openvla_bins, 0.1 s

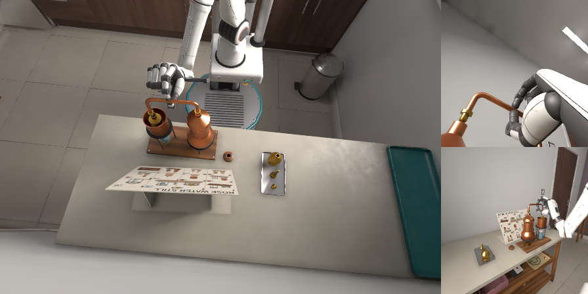R -173 -142 674, -8 90 -42, -9 -43 -90, 0, tips 25 53 154, 27 78 156, 9 64 89, -14 61 80, -31 59 73. Base. Camera 940, 5 -36 -93

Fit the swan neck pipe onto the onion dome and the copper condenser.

128 128 130 131 126 126 0 128 128 128 128 128 128 128 128 128 128 128 128 128 128 128 128 128 128
